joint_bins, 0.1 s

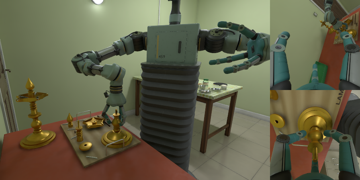R joints 63 45 -88 124 -149 105 99, 371 -184 115, 0 0 -100, -61 80 0, 54, tips 0 -36 146, 31 18 146, -30 17 146. L joints 46 84 -48 118 -27 50 148, 411 225 452, 25 -96 -10, -88 -18 -43, 142, tips 0 82 147, 71 -41 147, -71 -41 147. Torso joints 463. Base. Camera 974 185 459, -88 -40 -25, -41 91 1

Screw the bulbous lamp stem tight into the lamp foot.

134 128 119 128 132 120 92 101 128 128 128 128 128 128 128 128 128 128 128 128 128 128 128 128 255 128 128 128 128 128 128 128 128 128 128 128 128 128
